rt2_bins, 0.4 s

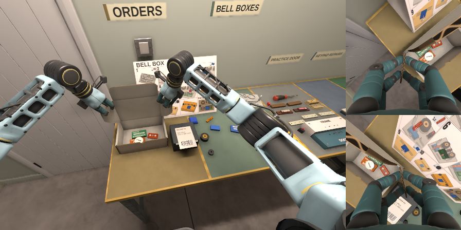R 603 -63 1045, 27 21 -94, 67 -75 3, 0, tips 18 -9 130, 19 5 131, -19 11 130, -19 -3 129. L 598 192 1046, 27 -19 -94, -64 -77 -3, 0, tips 18 8 130, 19 -6 130, -19 -10 132, -19 3 130. Base. Head -10 46. Camera 135 -13 1453, 68 -12 -72, -17 -99 0

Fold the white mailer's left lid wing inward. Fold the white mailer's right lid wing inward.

0 120 135 126 133 118 72 255 128 128 128 128 128 128 128 129 129 128 128 128 120 121 126 122 119 184 255 128 129 129 128 128 128 128 128 128 128 128 128 128 128 128 128 128
